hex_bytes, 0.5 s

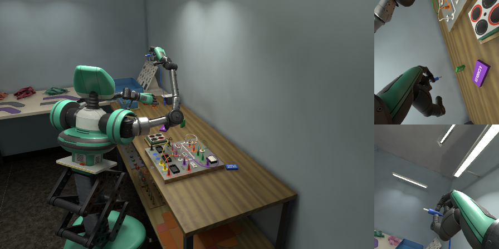R -246 308 1817, -66 30 69, -8 -94 33, 1, tips 18 35 106, 20 56 108, 7 45 63, -10 43 55, -22 42 50. L -238 642 1797, 33 48 81, -92 0 38, 25, tips 16 -20 106, 16 -75 108, 7 -44 74, -10 -40 66, -21 -39 59. Base. Camera 1667, 0 41 91, 100 0 0

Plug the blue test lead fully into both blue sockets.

81180A816800800800FFF8008008008008008008008008008008008008008008008077FE808800800800BD4800800800800800800800800800800800800800800800800800800
